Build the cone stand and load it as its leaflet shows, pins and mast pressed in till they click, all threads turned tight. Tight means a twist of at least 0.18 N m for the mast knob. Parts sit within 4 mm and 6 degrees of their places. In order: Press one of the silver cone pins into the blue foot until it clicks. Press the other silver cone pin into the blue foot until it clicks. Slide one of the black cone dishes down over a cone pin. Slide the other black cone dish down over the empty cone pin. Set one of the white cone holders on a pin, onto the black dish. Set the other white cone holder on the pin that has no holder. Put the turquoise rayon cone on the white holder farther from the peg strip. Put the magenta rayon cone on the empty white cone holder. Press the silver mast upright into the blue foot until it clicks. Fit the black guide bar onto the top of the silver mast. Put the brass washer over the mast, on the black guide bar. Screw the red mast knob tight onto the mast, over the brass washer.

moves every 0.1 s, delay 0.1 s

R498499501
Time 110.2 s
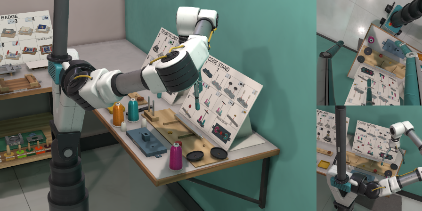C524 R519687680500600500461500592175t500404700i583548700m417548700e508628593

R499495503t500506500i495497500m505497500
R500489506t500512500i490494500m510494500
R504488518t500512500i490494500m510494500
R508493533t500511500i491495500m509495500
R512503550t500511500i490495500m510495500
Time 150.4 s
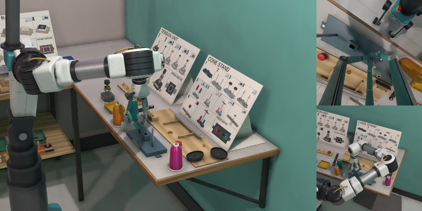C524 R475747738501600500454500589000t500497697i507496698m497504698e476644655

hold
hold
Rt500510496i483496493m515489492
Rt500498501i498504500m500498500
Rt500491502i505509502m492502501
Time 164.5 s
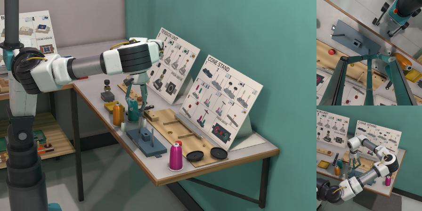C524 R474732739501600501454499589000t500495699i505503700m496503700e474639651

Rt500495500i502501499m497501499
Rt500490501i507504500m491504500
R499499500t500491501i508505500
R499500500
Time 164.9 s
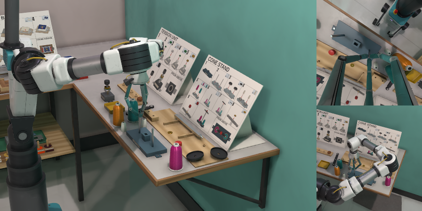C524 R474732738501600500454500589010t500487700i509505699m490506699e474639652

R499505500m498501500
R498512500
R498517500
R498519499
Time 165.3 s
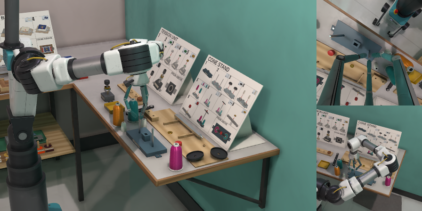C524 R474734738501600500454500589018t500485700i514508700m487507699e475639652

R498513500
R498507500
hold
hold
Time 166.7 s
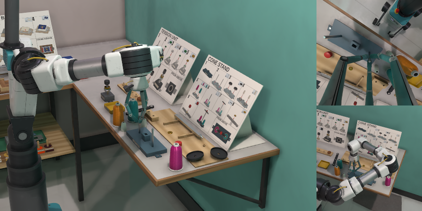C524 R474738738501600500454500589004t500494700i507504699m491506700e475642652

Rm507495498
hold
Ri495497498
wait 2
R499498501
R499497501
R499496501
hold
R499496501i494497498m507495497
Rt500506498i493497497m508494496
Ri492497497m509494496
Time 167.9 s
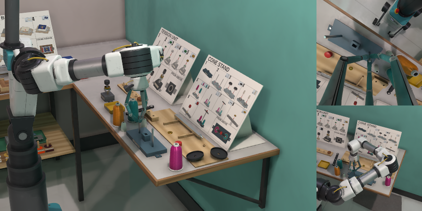C524 R474738738501600500454500589003t500494699i507503699m491506700e475642652

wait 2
Rt500503499i496498499m505497498
Rt500499500i500499500m500499500
Ri501501500m499500500
Rt500499500i501501500m498501500
Rt500498500i502502500m498502500
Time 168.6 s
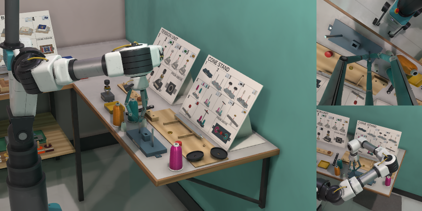C524 R474738738501600500454500589006t500493700i509504699m490506700e475641652

Rt500497500i502502500m498502500
Rt500490500i507505500m494504500
R498499500m495502500
hold
Rm500500499
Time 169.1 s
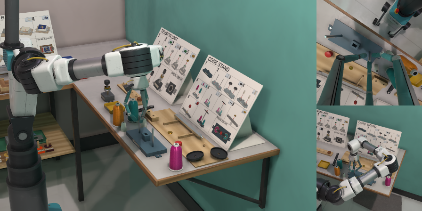C524 R474738738501600500454500589022t500483700i515508700m484510700e475641652

R499496500
R499490500
R499482501
R499474501
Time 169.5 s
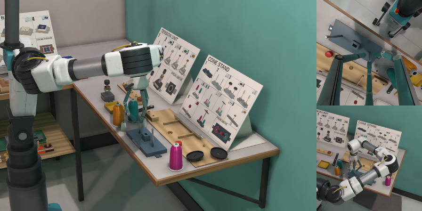C524 R474737738501600500454500589023t500482700i516509700m484509699e475641652

R499471501
R499473500
R498480500
hold
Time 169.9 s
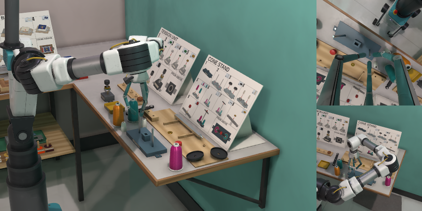C524 R474730738501600500454500589024t500482700i516509700m484509699e474638651

hold
hold
hold
B501501500
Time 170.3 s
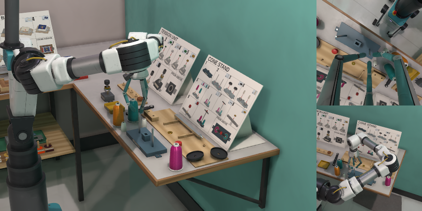C524 R474726738501600500454500589024t500482700i516509700m484509699e474637650

B507505500
R499499501 B516511500
B520514500
B515511500
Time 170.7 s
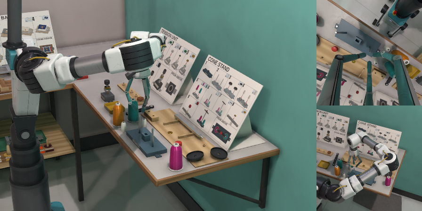C524 R477726742501600501454500589024t500482700i516509700m484509699e476637654

hold
hold
hold
R501500498
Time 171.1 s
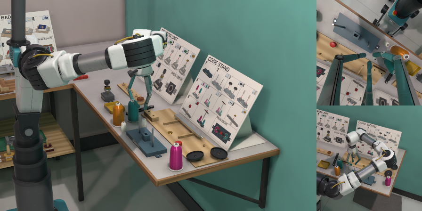C524 R478726745501600500454500589024t500482700i516509700m484510699e478637658

hold
hold
hold
hold
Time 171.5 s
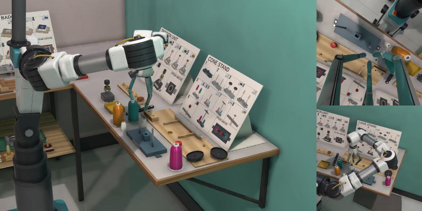C524 R478726745501600500454500589024t500482700i516509700m484510699e478637657

hold
hold
R501492499t500497500i502501500m497501500
R506486496t500491500i507504500m493504500
R518483488501499501500t500487500i511507500m488506500
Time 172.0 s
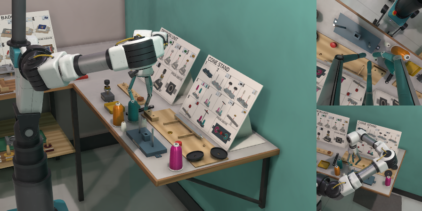C524 R478726745501600500454500589025t500481700i517509700m484510699e478637658

R532486479501499503500t500484500i514508500m486508500
R546493469502498504500t500484500i515508500m485508500
R556501462502498505500t500487500i512507500m488507500
R561507459502498505500
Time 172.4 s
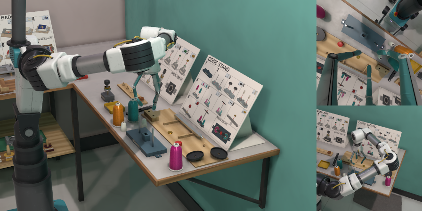C524 R487721740498600501453498588062t500462700i532519700m468519699e476638651

R563511458502498504500e495518478
R563514458502498504500t500499500e497516485
R563515458502498504500
R563516458502498504500
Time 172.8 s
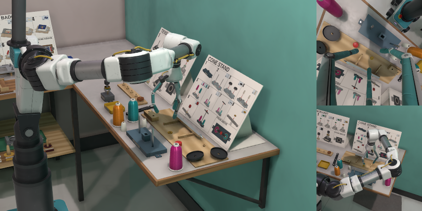C524 R507725727492600504451493587078t500455700i539523700m461523699e475644644

R563516458502498504500
R563516458502498504500
R562516458502498504500
R561518459502498504500
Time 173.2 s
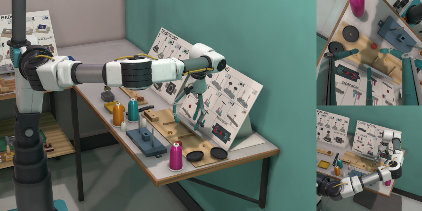C524 R525729715487599506450488586078t500454700i539523700m461523699e476650644

R560521460502498503500
R553524465501498503500
R545526470501498503500
R531526479
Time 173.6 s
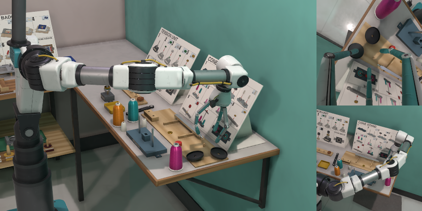C524 R547737701480598509449482584078t500454700i539523700m461523699e481657655

R519524487
R508517493
R502509497
hold
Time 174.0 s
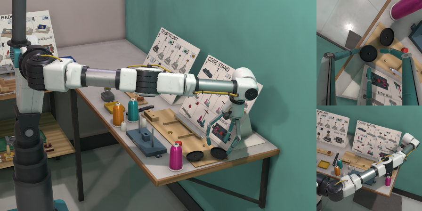C524 R556745695478597509448480583078t500454700i539523700m461523699e484666668

hold
hold
R497499501500500500500
hold
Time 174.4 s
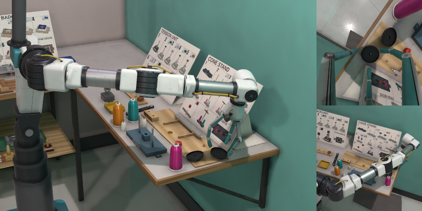C524 R557746695478597509448481583078t500454700i539523700m461523699e484667668

hold
hold
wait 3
R495498500
R495497500
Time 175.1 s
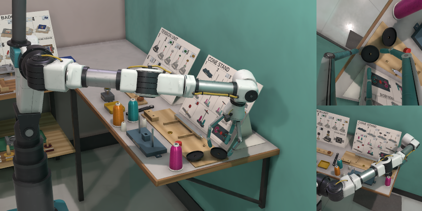C524 R557746695478597509448481583078t500454700i539523700m461523699e484667669

R495497500
hold
hold
hold
R494505501500500498500
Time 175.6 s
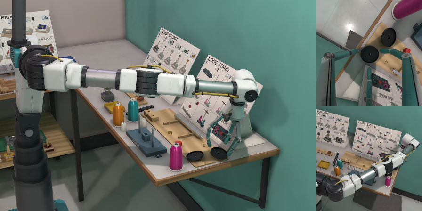C524 R556746695478597509448481583078t500454700i539523700m461523699e484667667

R491511503500500497500
R490516503500500497500
R491517503
R493513503
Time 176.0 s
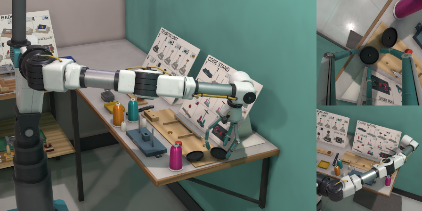C524 R555749695480598509447482583078t500454700i539523700m461523699e483666662

hold
hold
hold
hold
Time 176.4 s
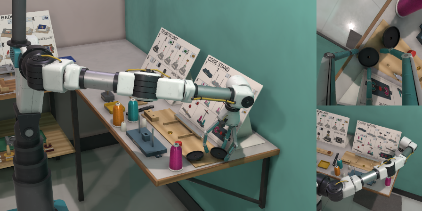C524 R554753696481598509447482583078t500454700i539523700m461523699e483667661

hold
hold
R499498500
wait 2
R498498501
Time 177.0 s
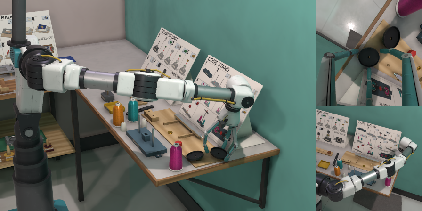C524 R554753696481598509447482583078t500454700i539523700m461523699e483667661

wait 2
Rt500506500i496497500m505497500
Rt500510500m509495500
Rt500505500i496497500m504498500
Rt500504500i495498500m504498500
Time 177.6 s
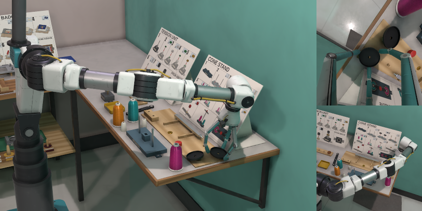C524 R554753696481598509447482583067t500461700i536521700m466520699e483667661

Rt500504499i495498499m504497499
Rt500507499i493496499m508495499
hold
hold
R496490501i493496499
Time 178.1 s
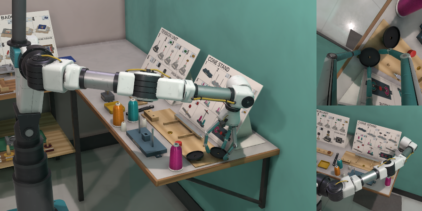C524 R554753696481598509447482583065t500462700i535520700m466520699e483667661

R493481501
R481469504499500498500
R466462507499500497500
R448460510498500495500e479464445
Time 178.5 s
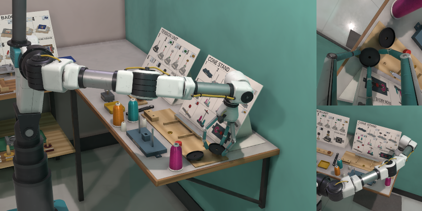C524 R551747696482598508447483583065t500462700i535520700m466520699e482664658

R435461513498500495500e474468443
R426464515497500494500
R422467517497500495500
R420469517497500495500
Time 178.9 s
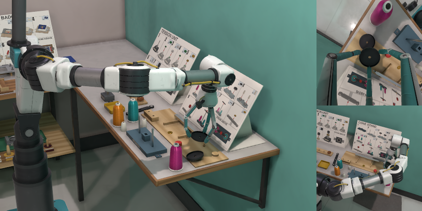C524 R532735700489599506446489584065t500463700i535520700m466520699e474653639

R420471517497500495500
R420474517497500495500
R421478516497500495500e483491480
R429487515498500496500e487491486
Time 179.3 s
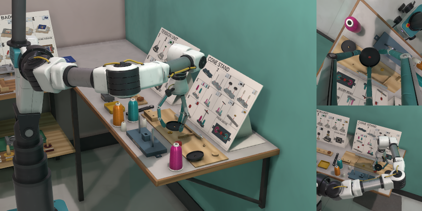C524 R507727705496600502446496584065t500462700i535520700m466520699e467648627

R440497512498500497500e492495492
R458508509
R476516505499500500500
R489514502
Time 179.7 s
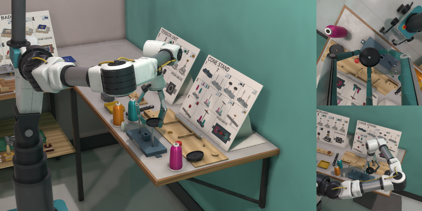C524 R490726708500600500446500584065t500463700i535520700m466520699e463646624

R495508501
hold
hold
hold
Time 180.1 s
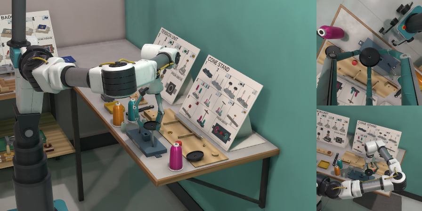C524 R488729709500600500446500584065t500463700i535520700m466520699e464647624

hold
hold
hold
hold
R500499501
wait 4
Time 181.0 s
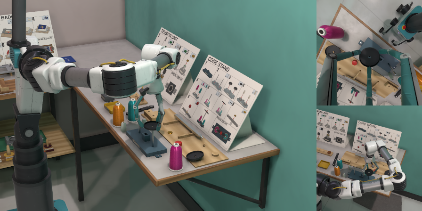C524 R489729709500600500446500584065t500463700i535520700m466520699e464647624

R499500501t500508499i489493498m513494498
R499502500t500509498i488492497m514493497
R499503500i487493497
R499503500t500509498m513492497
R499503500
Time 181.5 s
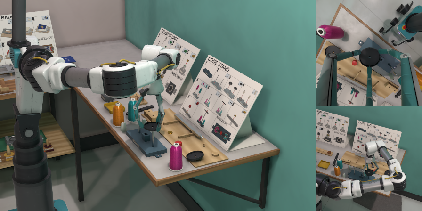C524 R489730709499600500446500584064t500463699i535520699m467520699e464648624

R499503501
R499503501
R499502501
R499502500
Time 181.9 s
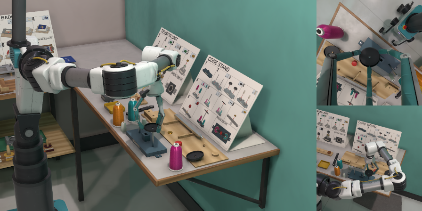C524 R489732709500600500446500584064t500463699i535520699m467519699e464648624

R499502500
R498502500
hold
hold
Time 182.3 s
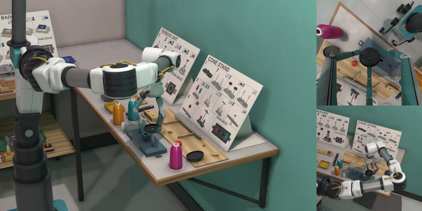C524 R489733709500600500446500584064t500463699i535520699m467519699e464648624

hold
R499506501
R499514501
R499524501
R499531500
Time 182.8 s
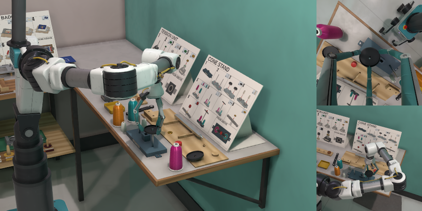C524 R489735709499600500446500584064t500463699i535520699m467519699e464649624

R498536500500500499500
R498536500
R498530500e503509503
R499522501
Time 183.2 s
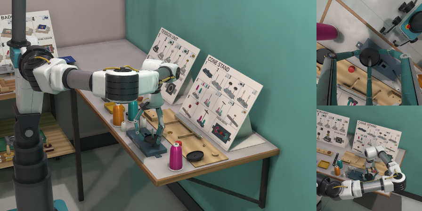C524 R489746708500600500446500584064t500463699i535520699m467519699e466653625

R499512501
hold
hold
hold
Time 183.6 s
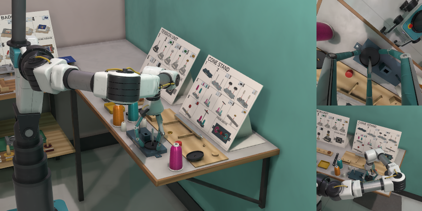C524 R489751708500600500446500584064t500463699i535520699m467519699e467654626

Rt500507499i490496499m510494498
Rt500502500i497499500m503498500
R499498500t500499500i501500500m499500500
Rt500499500i501500500m499501500
Rt500498500i502501500m499501500
R499498501t500498500i502501500m498501500
Rt500494500i505503500m495503500
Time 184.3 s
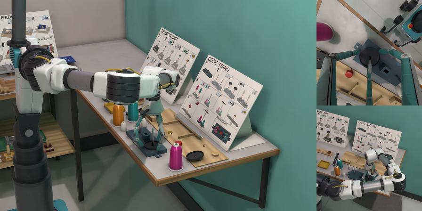C524 R489751708500600500446500584069t500460699i537521699m465521700e466654626

Ri503502500m496502500
Rt500496500i501501500
hold
R499494500m499500500
R498487500
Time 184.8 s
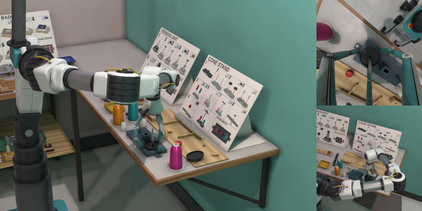C524 R489751708500600500446500584078t500455699i540523699m461523700e467654626

R498474501
R498459501
R500450500
R501448499
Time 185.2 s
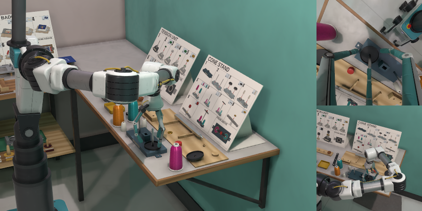C524 R489745709500600500446500584078t500455699i540523699m460523699e465652625

R508456496499500498500e493485496
R520468491498500496500
R534485485497500494500
R548500479496500492500
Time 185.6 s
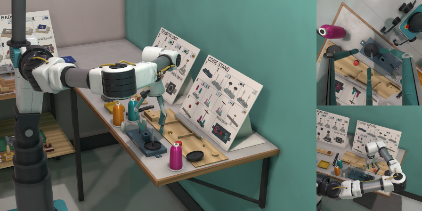C524 R492730707502600500446501584078t500455699i540523699m460523699e463648623

R557513475495500490500
R561522473495500489500
R559526474495500489500
R554529476495500489500
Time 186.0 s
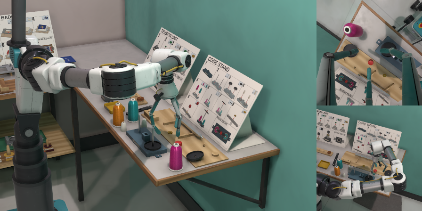C524 R509733700511599496446510584078t500455699i540523699m460523699e464649623

R543529480496500491500
R529526486497500493500e504505504
R517519492e503504503
hold
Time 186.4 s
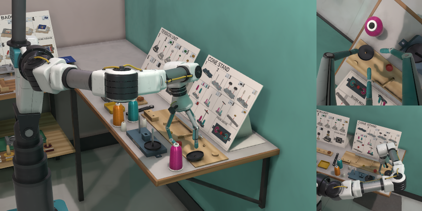C524 R525742693520597491448519583078t500454699i540523699m460523699e465651625

R502504500500500498500
hold
hold
hold
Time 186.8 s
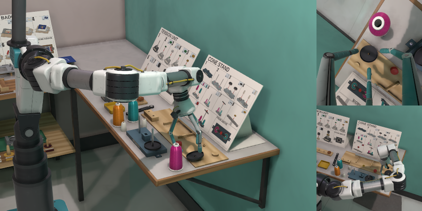C524 R528745692523597491448520583078t500455699i540523699m460523699e466652625

hold
hold
R502506499501500501500
R505514498502499502500
R506520497502499503500
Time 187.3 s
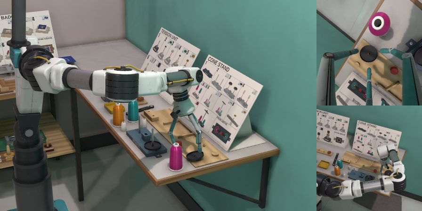C524 R528745692523597491448520583078t500455699i540523699m460523699e466652625

R506521497
R504515498
hold
hold
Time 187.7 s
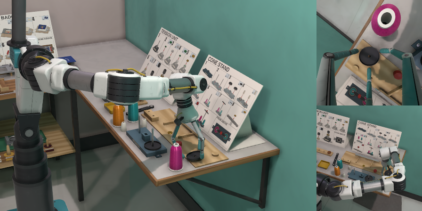C524 R530751691520598493447517583078t500454699i540523699m460523699e467655626

hold
hold
R498499501t500505500i495497500m505497500
Rt500510500i491495500m509495500
Rt500504500i494497500m506497500
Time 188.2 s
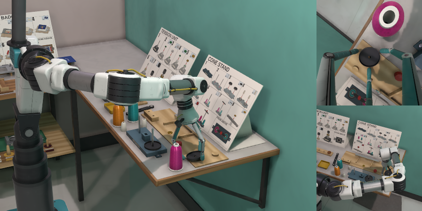C524 R530753691520598493447517583078t500455699i540523699m461523699e467655626

Ri499500500m501500500
Rt500504499i495497499m505497499
Rt500507499i492495498m508496498
hold
Ri493496499m507496499
